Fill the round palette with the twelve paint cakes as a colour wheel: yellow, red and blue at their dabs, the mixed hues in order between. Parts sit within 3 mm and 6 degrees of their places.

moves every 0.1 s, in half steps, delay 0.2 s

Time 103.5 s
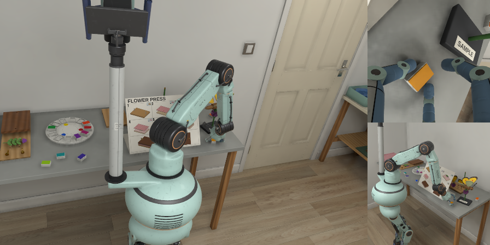C533 R579771645494577564582468546043t500471647i526515646m475515647e559642587

Rt500503499i497499499m504498499
Rt500506498i493496498m507496497
R500498500
R500488500t500506498i495497498m506494497
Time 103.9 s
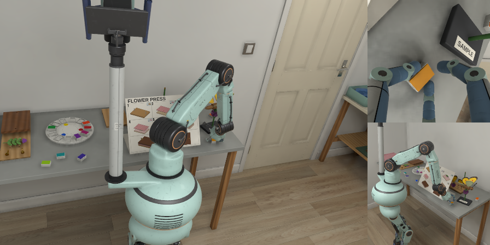C533 R579771645494577564582468546030t500477647i520511646m480512647e559642587

R500474500
R498444500
R494414500
R486388497500500498500
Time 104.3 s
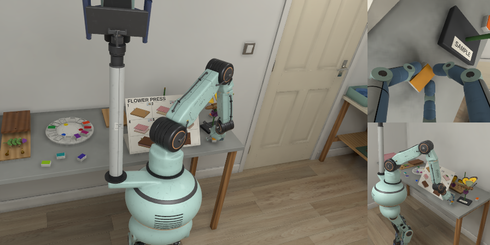C533 R579769645494577564582467546024t500479646i513508644m482513646e558639586

R478374494500500496500
R468370496500500494500
R456372497501500492500
R440380497501498492500
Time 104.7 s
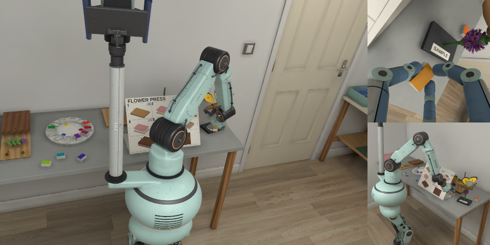C533 R576746645496576564582466546024t500479646i513508644m482513646e548622576

R426386500503498492500m504492498
R415398505505498492500
R403410509506494494500
R392430516506492496500
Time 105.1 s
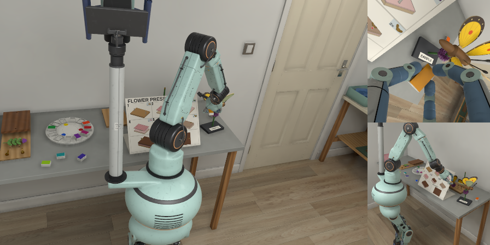C533 R562717644501575566579459546024t500479646i513508644m481512647e523602557

R384446523506492498500
R379462531504490500500
R375474534504488502500
R375488538502488504500
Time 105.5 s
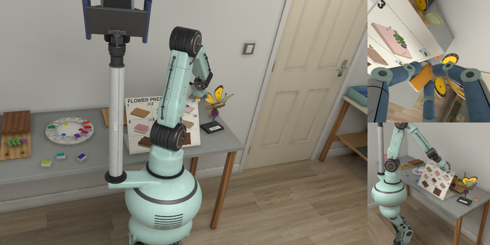C533 R538702648500572569575455548024t500479647i513508644m480512647e511597546

R374498542502490506500
R372508544500490506500
R374514544498490504500
R374522542496490504500
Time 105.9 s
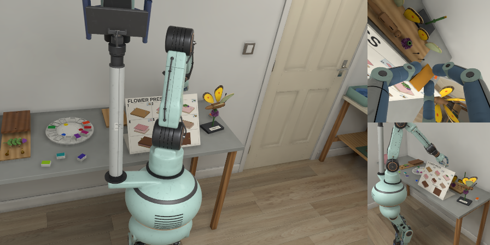C533 R510700657493571570573456552024t500479647i513508644m480512647e507598549

R379526539496492506500
R375530538496492504500
R377534535496494504500
R375538530496494504500
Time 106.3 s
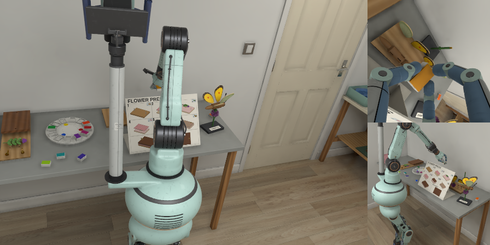C533 R483705666487573567571460558024t500479647i513508644m480512647e500603561

R378540527496496502500
R374544522496498502500
R374546518496498502500
R379546513
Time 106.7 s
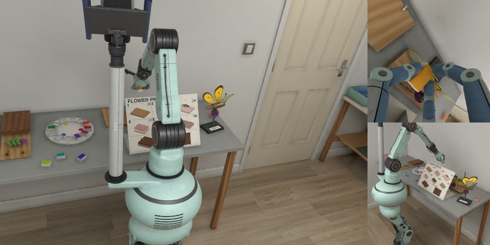C533 R459713671484575564569462561024t500479647i513508644m480512647e492608570

R377550507498498500500
R377554503496500500500
R380554499496502502500
R380556491498504502500
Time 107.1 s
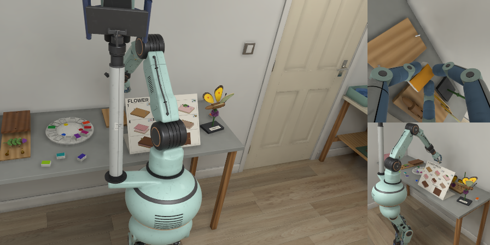C533 R432724674484577562569464563024t500479647i513508644m480512647e477619579

R379560485
R383560481500504502500
R385562477500506502500
R388564471502508502500
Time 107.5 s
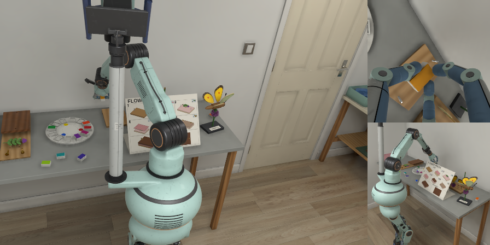C533 R402738672486578560571465562024t500479647i513508644m480512647e456638584

R390564467502510504500
R398562464502512504500
R412556467504512504500
R438548475504508504500
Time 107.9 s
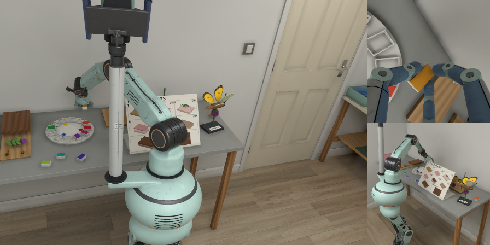C533 R381750666488578561575466557024t500479647i513508644m480512647e444652582

R463538485504506504500
R484526495
R496520498
R500510500
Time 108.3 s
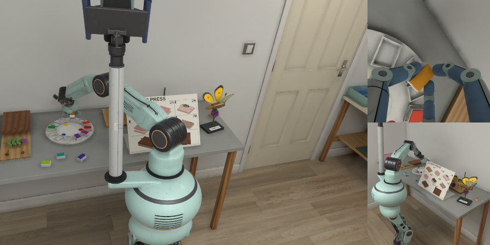C533 R367761661491577564579467551024t500479647i513508644m480512647e434668579

hold
hold
hold
R500508502496498498500
R498516502494496498500
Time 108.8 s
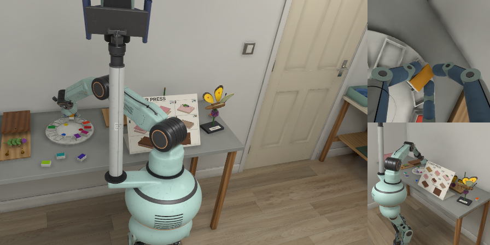C533 R366763661491576564580467551024t500479647i513508644m480512647e434670579

R498518502496498498500
R500514502
R500512502
R500508502
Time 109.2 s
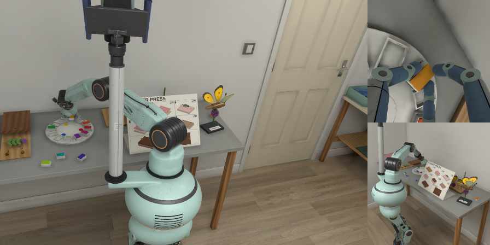C533 R366766661491578562578467553024t500479647i513508644m480512647e433674580

R500504500
R500502496t500504498m506493496
R500502498
hold
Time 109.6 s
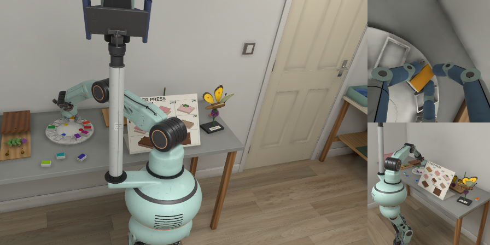C533 R366768661491578562578467553024t500479647i513508644m480512647e433675580

hold
hold
Rt500503499m502497499
R500498500t500501500m500500501
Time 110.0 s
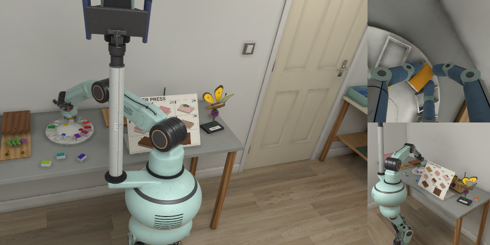C533 R366768661491578562578467553024t500477647i513508644m481511646e433675580

R500496500t500498500i502501500m498501500
R500496500t500496500i504502500m497502500
R500494500t500493500i509505501m494503499
R500488498i509505502
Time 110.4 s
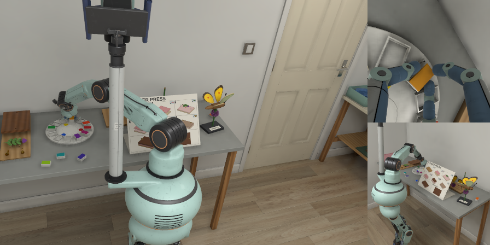C533 R366768661491578562578467553026t500477647i513508644m480512647e433675580

R505470490500496500500t500497500i508505502m496501500
R510456477500488500500
R524454444498474500500i503502501
R537462413498460500500
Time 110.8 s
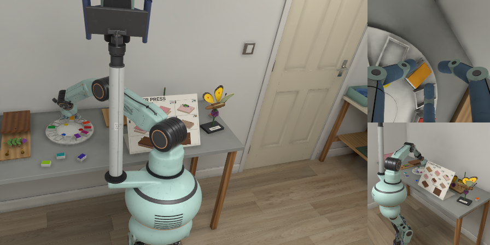C533 R366765660490578562578467554041t500470647i522513645m475515646e434671579

R544474395496456500500
R547486389496458498500
R544496397496464498500i501500500
R539500405496468498500
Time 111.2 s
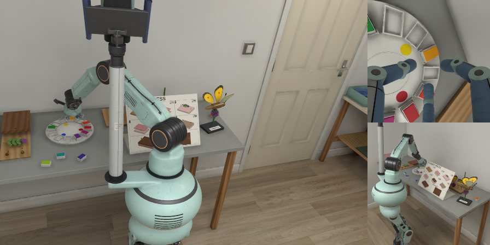C533 R372756643475578557561468572043t500470647i525514646m474515646e441646575

R539502409496470498500
R539504405496472498500
R542506397496470500500
R547508387496468500500
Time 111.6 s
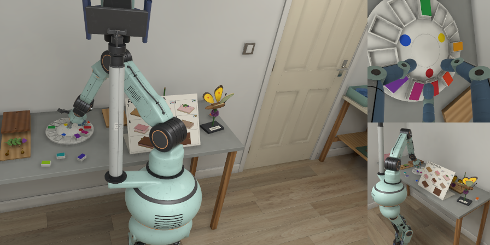C533 R382755619461580546538469587044t500470647i526515646m474515646e448631568

R547512379496468498500
R545514379498470498500
R543518391498474498500
R537522405498478498500
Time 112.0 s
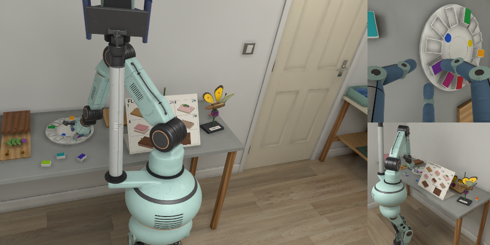C533 R391757597454581536520470593044t500470647i526515646m474515646e450625563

R525524432498484500500
R513522461498492500500
R507516485
R502506496500498500500
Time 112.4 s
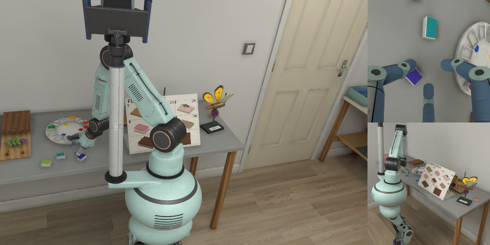C533 R399762575449582527503471596044t500470647i526515646m474515646e447625558

hold
R500500500
Rt500495500i504503500m496503500
R500506506t500489500i509506500m491506500
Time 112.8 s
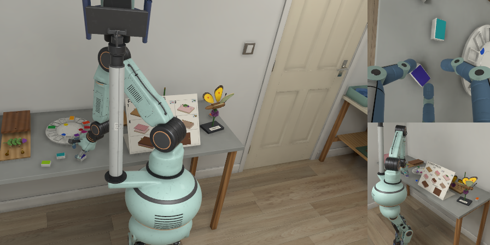C533 R399763574449582526502471596044t500470647i526515646m474515646e446626558

R499512512
R498522520500498500500
R498530526
R499528518500498500500
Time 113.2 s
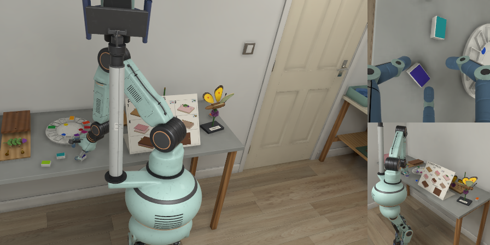C533 R399765576449582526502471596062t500460647i533520647m467520646e446627559

R500524506
R500512500
hold
R500500500
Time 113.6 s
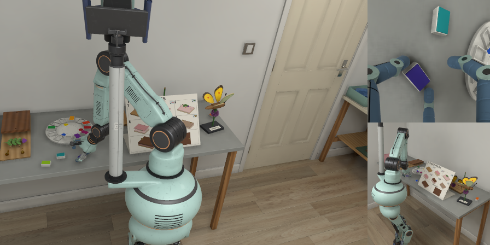C533 R399771579448582525501471596065t500459647i535520646m465520646e443633564

hold
Rt500505500i496497500m504498500
Rt500504500i499499500m501499500
Rt500505499i494496499m506496499
Rt500506500i496498500m504497500
Ri496498500
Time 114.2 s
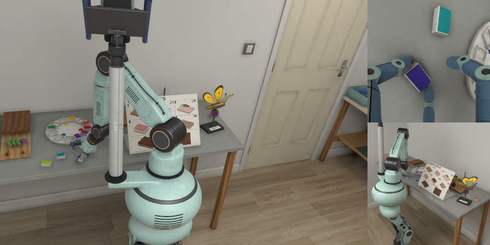C533 R399771579448582525501471596060t500463647i533519647m467519646e443633564

Rt500504500i497498500m503498500
Rt500504500i496498500m504498500
hold
Rt500503499i498499499m503498499
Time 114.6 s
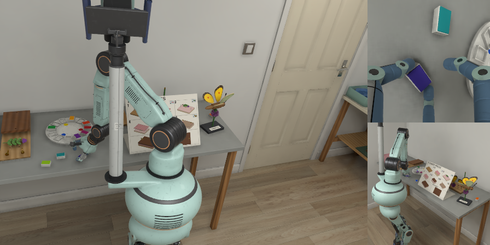C533 R399771579448582525501471596049t500468647i528516646m471517646e443633564

Rt500505498i496497498m505496498
hold
R500494500t500506498i496497499m506495498
R500484502
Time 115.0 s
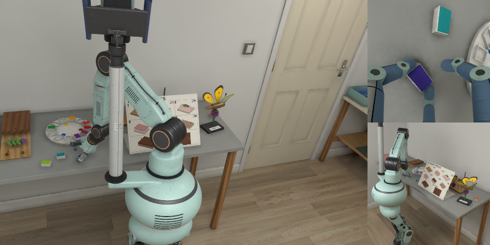C533 R399771579448582525501471596044t500470646i524514645m473517646e443633564

R495470508500496500500t500505499i498499500m505494498
R487458517500492500500
R467456538500480500500
R451460558498468500500
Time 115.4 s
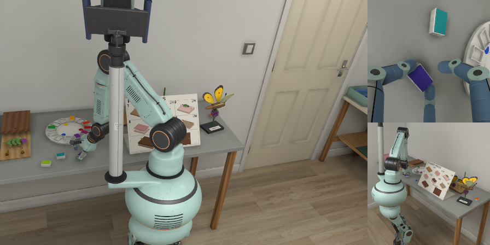C533 R398766580448582524499471596041t500470646i521512644m473517646e447628563

R451470564500466500500
R457480557500472500500
R462488547500476500500m504493498
R465490543500476500500
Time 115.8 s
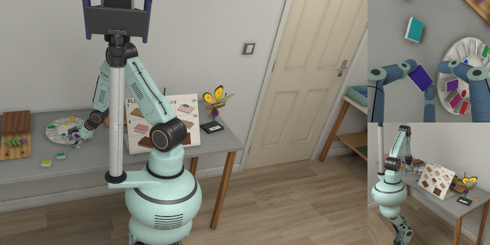C533 R390759590444582514481471594041t500470646i521512644m474517646e453626568

R465492541500476500500
R465496543500476500500
R460502547500474502500
R460508553502472500500
